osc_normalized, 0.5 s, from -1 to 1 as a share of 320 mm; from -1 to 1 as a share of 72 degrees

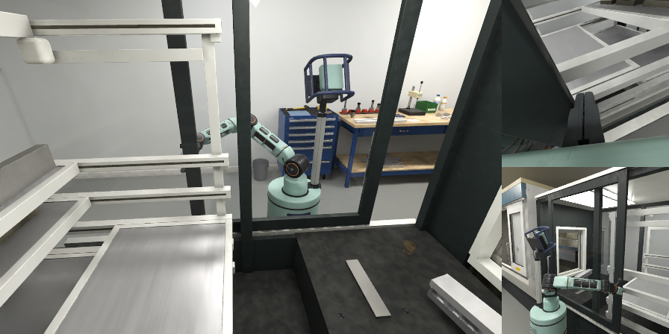R 292 -635 395, 89 -26 -39, -28 -96 0, 0. Camera 1385 -370 939, -90 6 -43, 7 100 -1

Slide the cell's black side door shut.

[-0.001, 0.368, 0.040, 0.009, 0.017, 0.095, 1.00]
